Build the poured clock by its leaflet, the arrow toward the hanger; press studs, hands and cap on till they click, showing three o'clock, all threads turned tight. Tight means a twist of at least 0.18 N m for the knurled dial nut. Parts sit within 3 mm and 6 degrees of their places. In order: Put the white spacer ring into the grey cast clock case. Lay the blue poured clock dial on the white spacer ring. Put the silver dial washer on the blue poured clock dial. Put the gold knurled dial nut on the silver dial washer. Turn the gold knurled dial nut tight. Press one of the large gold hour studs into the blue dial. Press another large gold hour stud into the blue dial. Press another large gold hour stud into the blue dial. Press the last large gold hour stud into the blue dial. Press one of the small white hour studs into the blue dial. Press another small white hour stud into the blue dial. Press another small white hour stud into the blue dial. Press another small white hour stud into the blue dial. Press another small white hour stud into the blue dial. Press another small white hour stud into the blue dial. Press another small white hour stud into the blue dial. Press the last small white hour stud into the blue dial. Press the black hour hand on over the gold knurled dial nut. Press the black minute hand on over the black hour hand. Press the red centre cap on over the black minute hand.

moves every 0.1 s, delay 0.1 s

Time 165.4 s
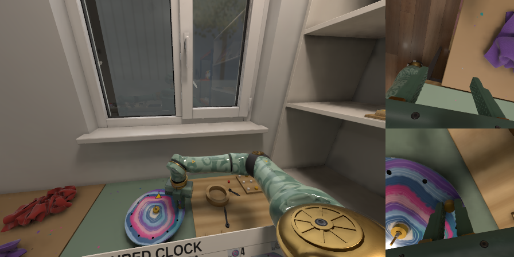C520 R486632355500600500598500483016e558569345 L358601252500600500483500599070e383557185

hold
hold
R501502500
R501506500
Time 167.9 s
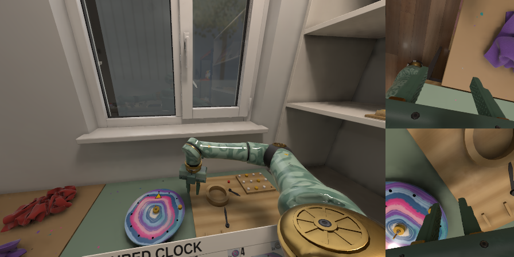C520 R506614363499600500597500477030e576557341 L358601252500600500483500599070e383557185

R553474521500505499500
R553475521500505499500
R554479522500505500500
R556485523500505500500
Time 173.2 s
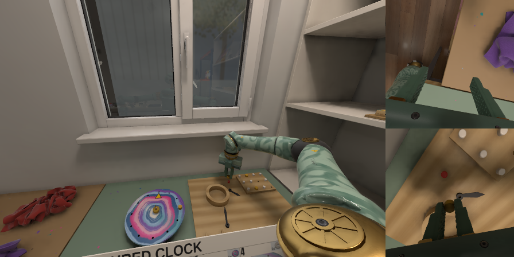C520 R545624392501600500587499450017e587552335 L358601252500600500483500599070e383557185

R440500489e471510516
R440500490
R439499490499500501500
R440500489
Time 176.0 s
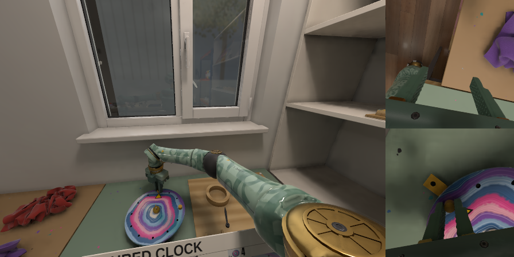C520 R456632377500600499587500450017e521568344 L358601252500600500483500599070e384557185

hold
hold
hold
R501499500
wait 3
R500502500
R501505500
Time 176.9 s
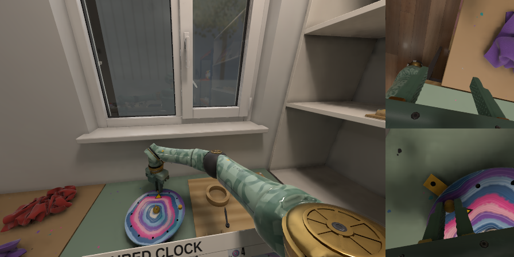C520 R457632377500600499587500450017e521567344 L358601252500600500483500599070e384557185

R501508499
R501509499
R501510499
R501508500
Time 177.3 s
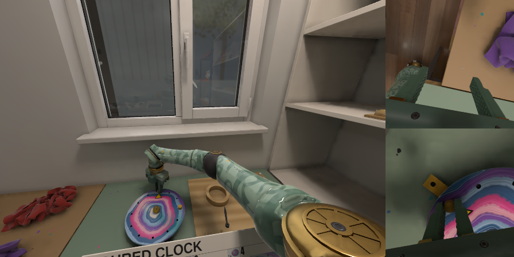C520 R456633377499600500587500450017e520568345 L358601252500600500483500599070e383557185

R501505500
R501502500
hold
hold
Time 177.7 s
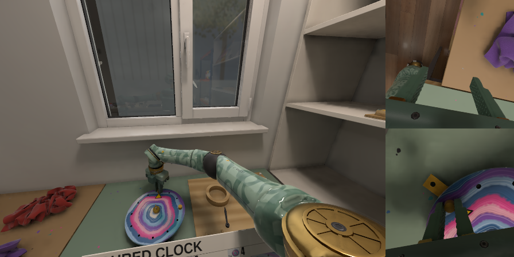C520 R456632377500600499587500450017e521568344 L358601252500600500483500599070e384557185

hold
hold
R500500500
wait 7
R500500500500500500513
hold
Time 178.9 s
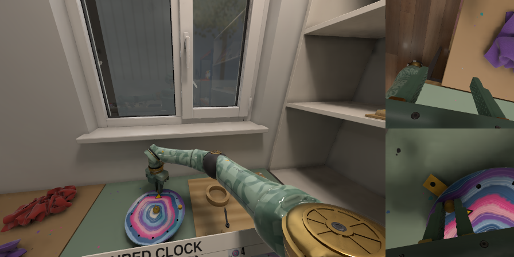C520 R456632377500600499587500450017e520568344 L358601252500600500483500599070e384557185

hold
hold
hold
R501493499
R502483500
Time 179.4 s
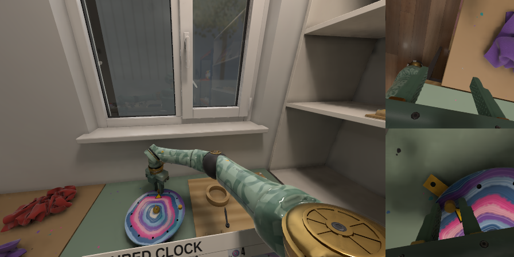C520 R456632377500600499587500450030e520568344 L358601252500600500483500599070e384557185

R514478504501501499500
R532482508502501499500
R548488512502502499500
R557495515503503498500
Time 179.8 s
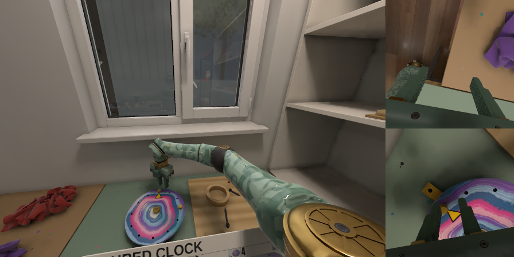C520 R468624380501600502586500449030e533563348 L358601252500600500483500599070e384557185

R560498516503503497500
R561499516503502497500
R561499516503502498500
R561499516503503498500
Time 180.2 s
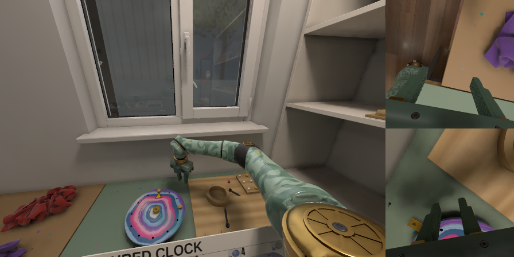C520 R494624387504600507584500445030e554561347 L358601252500600500483500599070e384557185

R560499516503503498500
R560499516502502497503
R560498516503502497500
R561498516503503497500
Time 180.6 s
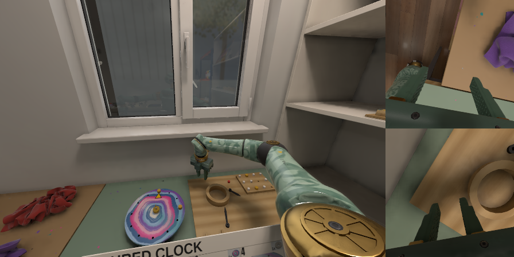C520 R519624394508599511582500442033e571558343 L358601252500600500483500599070e384557185

R561498516503503497500
R560499516503503498500
R560499516504503498500
R561498516504503497500
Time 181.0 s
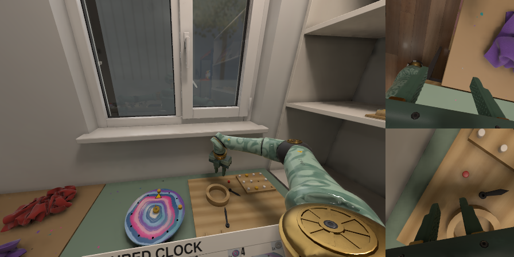C520 R545624401512598515579500439033e583554337 L358601252500600500483500599070e384557185

R560498516503502497500
R560500516503502497500
R556506515503502498500
R551513512502502498500
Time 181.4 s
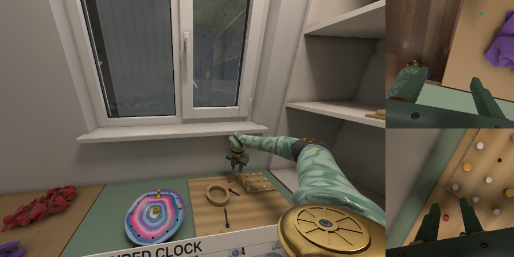C520 R570625408516597519577500436033e589551333 L358601252500600500483500599070e383557185

R540516510
R526515507
R513510503501500500500
R505504500
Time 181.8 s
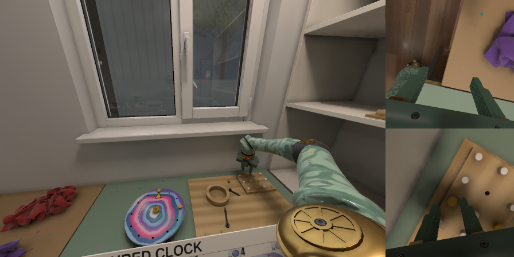C520 R582631411517597519577499436033e589552334 L358601252500600500483500599070e383557185

hold
R500499500
hold
R500503500
R500509500
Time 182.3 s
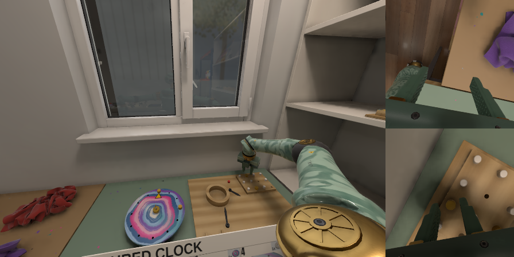C520 R583632411517597520577500436033e588553334 L358601252500600500483500599070e383557185

R501512501
R501512500
R501509500
R500504499
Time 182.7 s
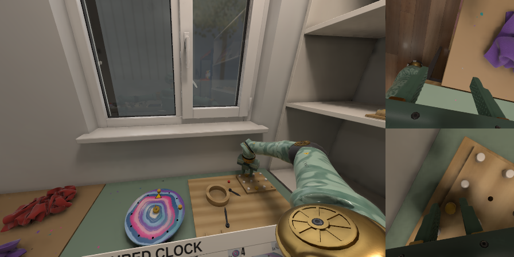C520 R583637411517597519577500436033e587555335 L358601252500600500483500599070e383557185

hold
R500499500500500500476
R500499500
hold
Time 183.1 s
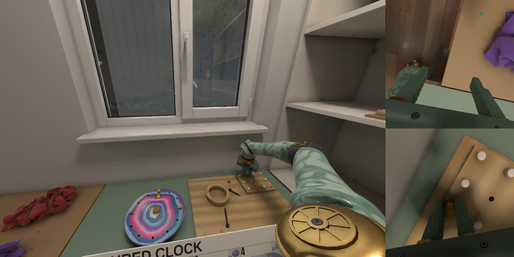C520 R583637411517597519577500436017e587555335 L358601252500600500483500599070e383557185

hold
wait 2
R500489500
R498478498
R490471492
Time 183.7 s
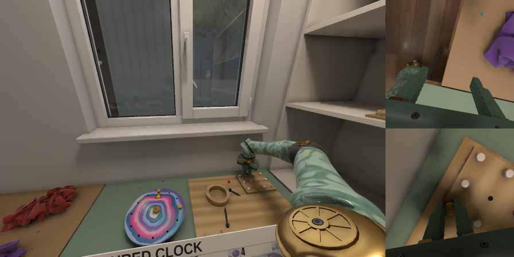C520 R583634411517597520577500436017e587554335 L358601252500600500483500599070e384557185

R479472484500499500500
R466480475500498500500
R456489468499498500500
R452496465499498500500
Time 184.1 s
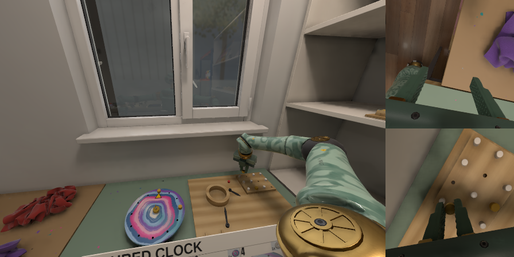C520 R569623402517596521578500437016e594548330 L358601252500600500483500599070e383557185

R451500464499498501500
R451501464499498501500
R451501464498498501500
R450501464498498500500
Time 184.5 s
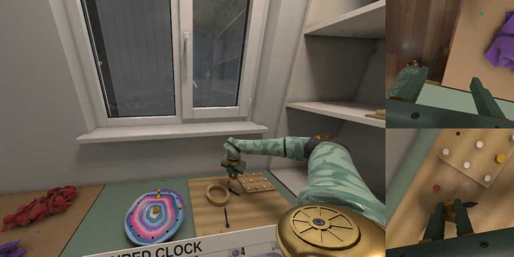C520 R551623389516596521580500440016e594547330 L358601252500600500483500599070e383557185

R450501464499498500500
R451501464500498500500
R451501464499498500500
R451500464499498500500e474513517
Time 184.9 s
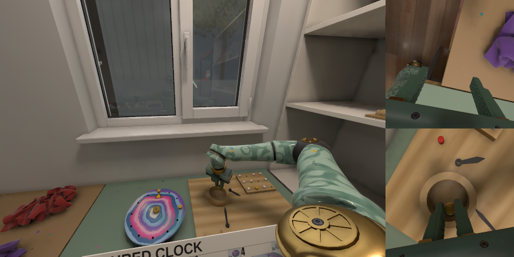C520 R531623374516596521581500442016e588551334 L358601252500600500483500599070e383557185

R451500465499498501500
R451499465500497501500
R452501464499497500500
R452500464500498500500
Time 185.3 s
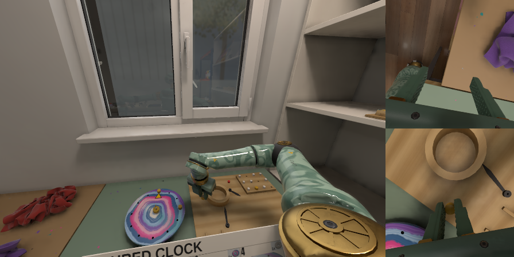C520 R510623359514597522583500445016e576557341 L358601252500600500483500599070e383557185

R452501464500498500500
R452500465499498500500
R451500465499498500500e445504508
R452500464500498500500e442496505
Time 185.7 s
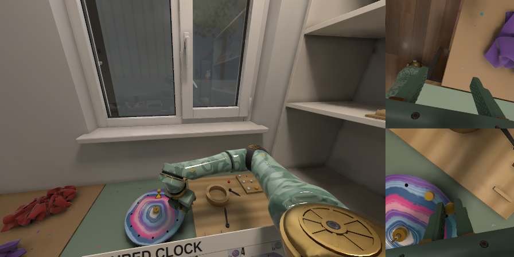C520 R486623342514597522585499447016e549564348 L358601252500600500483500599070e383557185

R453500465500497501500e442492501
R456502467e445495496
R461504471e452497493
R471505478e464497493
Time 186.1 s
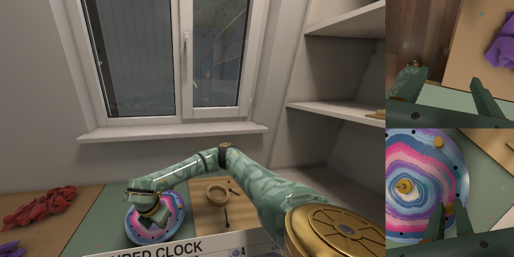C520 R470624329514596522586499450016e530562348 L358601252500600500483500599070e384557185

R481504485
R490502493
hold
hold
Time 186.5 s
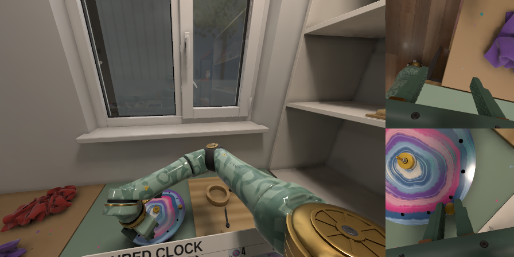C520 R462625324513597522586500450016e519561345 L358600252500600500483500599070e384557185

hold
hold
R505503505
R509506509501500500500
R507508507
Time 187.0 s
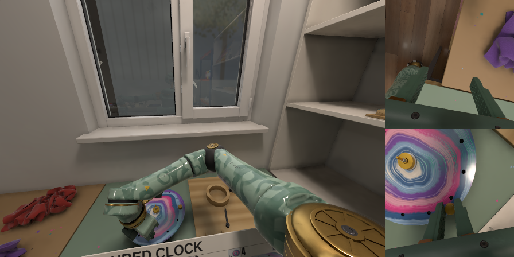C520 R463626325513597522586500450016e520562345 L358601252500600500483500599070e384557185

R503507502
R500506499
R500505499
R501504500
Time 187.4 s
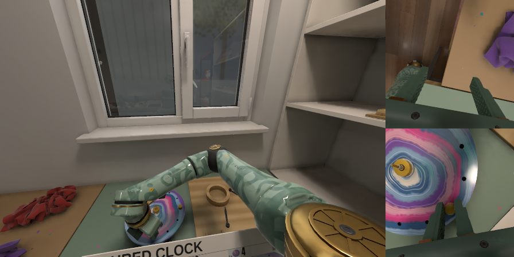C520 R465629327513596523586500450016e522563345 L358601252500600500483500599070e384557185

R501504500
hold
hold
hold
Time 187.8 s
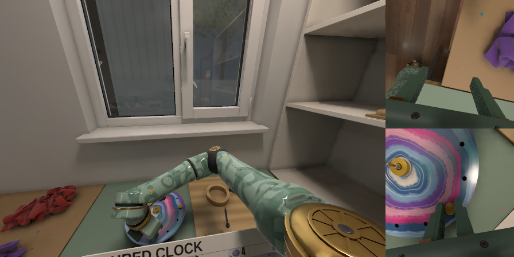C520 R465631327513596523586500450016e522564345 L358601252500600500483500599070e384557185

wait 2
R500503500
R500506500
R501507500
R501510500
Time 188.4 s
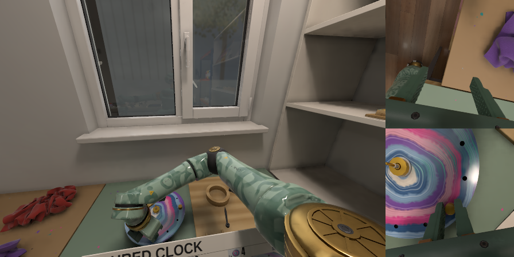C520 R464631327513596523586500449016e521565345 L358600252500600500483500599070e383557185

R501510500
R501508500
R501504500
R501501500
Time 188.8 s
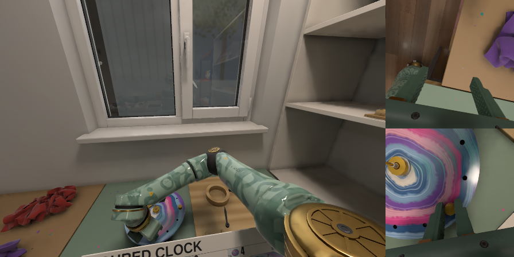C520 R464632327513596523586501450017e521565345 L358601252500600500483500599070e383557185

R501500500
hold
hold
hold
R501500500500500500514
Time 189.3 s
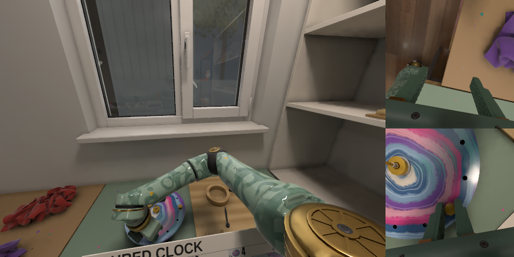C520 R465632327513596523586500450017e522565345 L358600252500600500483500599070e384557185

hold
hold
hold
R500498499
R500489500
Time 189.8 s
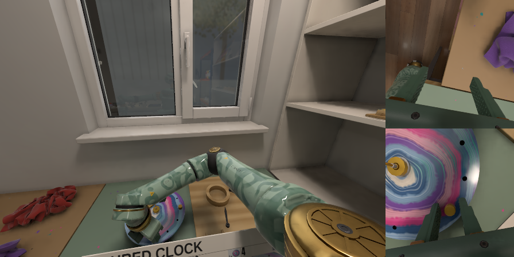C520 R465632327513596523586500450031e522565345 L358601252500600500483500599070e384557185

R503480501
R516477507499500501500
R530481515498500501500
R543490521497500501500
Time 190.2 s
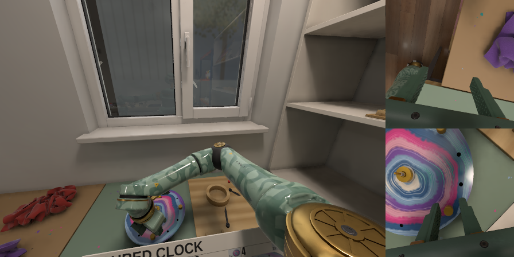C520 R469625329512597522586501450031e526561347 L358601252500600500483500599070e384557185

R550496524497500501500
R554499525497500501500
R554500526497500501500
R553500526497500501500
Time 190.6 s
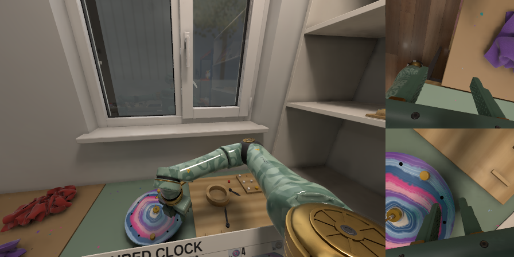C520 R493623340509598517587500450031e557557347 L358601252500600500483500599070e383557185

R553500525497501501500
R553499525497500502500
R554499526497500502500
R554499526497500501500
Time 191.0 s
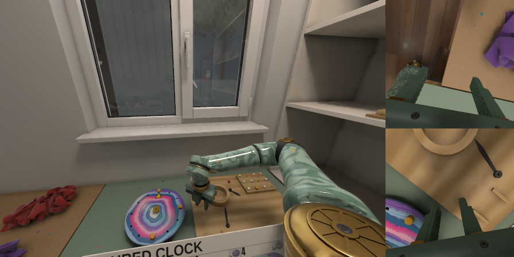C520 R515623351507599512587500450031e582553338 L358601252500600500483500599070e383557185

R553499526498501501500
R553500525498501502500
R553500525497500502500
R554499526497500501500e524494476
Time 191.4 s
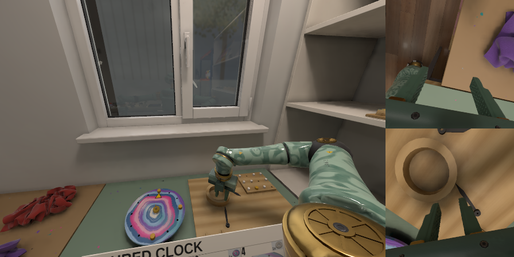C520 R538623362504600507586500450031e598548326 L358601252500600500483500599070e383557185

R553499526497500501503e518497480
R553499526498500501500e514496483
R554500525498500501500e510498488
R554501525497500501500
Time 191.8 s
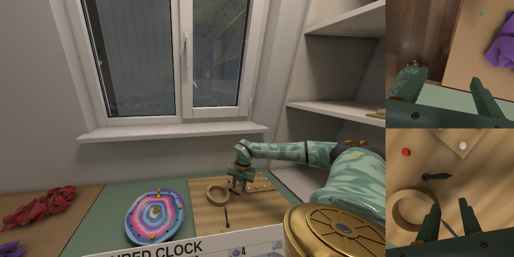C520 R558623372502600504586500450031e603546320 L358600251500600500483500599070e384557185

R552503525498500501500
R548510523499500501500
R541515520
R530516514500500499500
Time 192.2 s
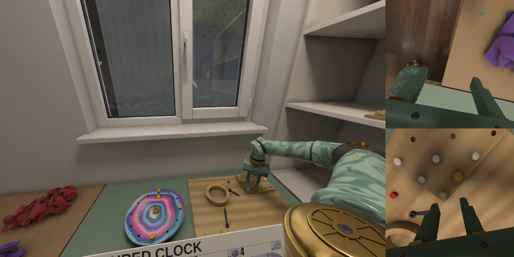C520 R579627382499600500586500450034e604547318 L358601252500600500483500599070e384557185

R519513509
R508507504
R502502501
hold
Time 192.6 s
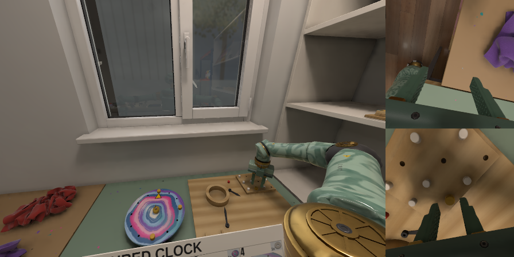C520 R585632386500600500586500450034e602548321 L358601252500600500483500599070e383557185

hold
R500506500
R500511500
R500513500
R501512500
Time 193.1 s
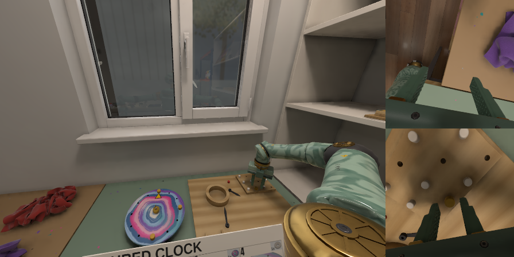C520 R585635386500600500586500450034e601549322 L358601252500600500483500599070e383557185

R500507499
R500502499
hold
R501499500500500500475
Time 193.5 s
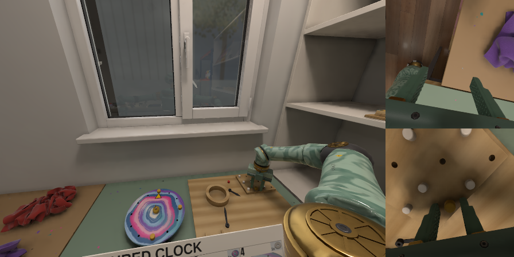C520 R585637386500600500586500450034e600549323 L358601252500600500483500599070e383557185

hold
hold
hold
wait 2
R500488499
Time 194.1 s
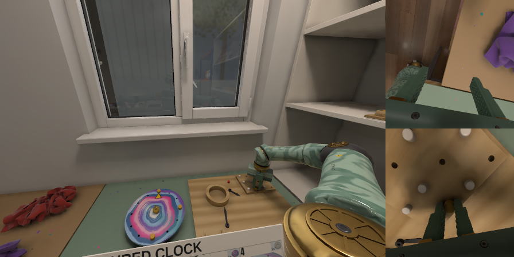C520 R586637386500600500586500450017e600549323 L358601252500600500483500599070e383557185

R497476499e508499490
R487467496e508497490
R474465494
R459471490
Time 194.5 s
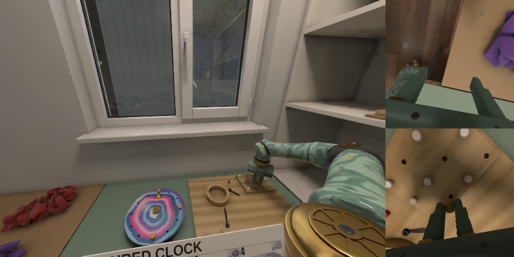C520 R583628385500600500586500450017e603548320 L358601252500600500483500599070e383557185

R446480486
R439490485499500501500
R438497484
R438500484
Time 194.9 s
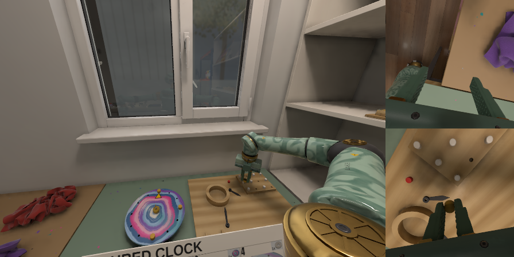C520 R563619380501600500586500450017e602546321 L358601252500600500483500599070e383557185

R438500484
R438500484
R438500484
R438500484
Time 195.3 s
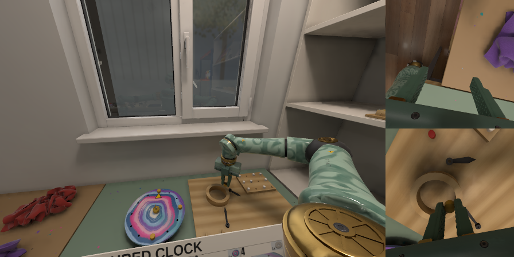C520 R533619373501600500586499450017e590550333 L358601252500600500483500599070e383557185

R438499484
R439500484e457507524
R439500484
R439499485500500501500
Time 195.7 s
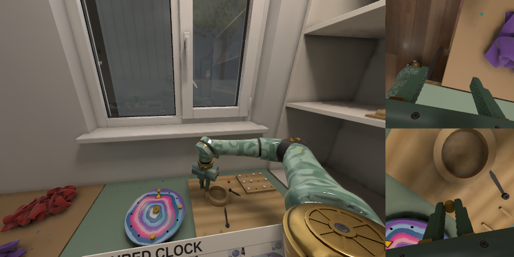C520 R507619366501600500586499450017e572554343 L358601252500600500483500599070e384557185

R439500484
R439500484
R439499484
R439499485
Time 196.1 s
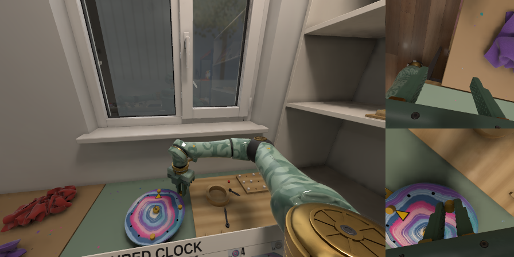C520 R484619360501600500586499449017e555557348 L358601252500600500483500599070e384557185

R439499484
R439500485
R440502485
R444508486
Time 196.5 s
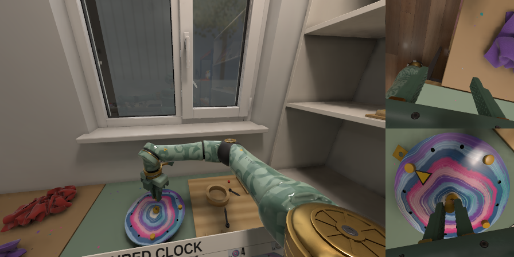C520 R458619354501600500586499449017e530559348 L358601252500600500483500599070e384557185

R451513488
R465514491
R478512495
R491506498
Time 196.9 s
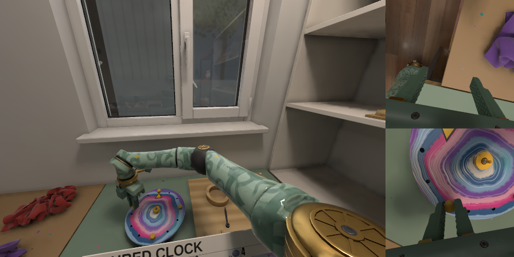C520 R437624348501600500586499450017e509562341 L358601252500600500483500599070e384557185

R498502500
hold
R501500500
hold
